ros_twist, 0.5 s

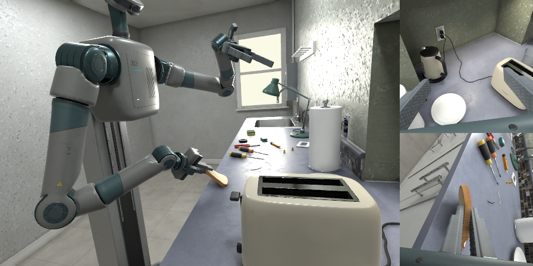R 339 73 984, 37 79 -48, 68 13 73, 11. L 570 147 1418, 70 -55 -45, -56 -82 12, 128. Camera 597 -780 1336, -31 93 -20, 95 29 -9

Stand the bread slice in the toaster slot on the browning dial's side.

right_twist: {linear: {x: 0.064, y: -0.018, z: 0.076}, angular: {x: -0.11, y: 0.69, z: -0.09}}
right_gripper: {position: 0.010}
left_twist: {linear: {x: 0.001, y: 0.000, z: 0.000}, angular: {x: 0.00, y: 0.00, z: 0.00}}
left_gripper: {position: 0.128}
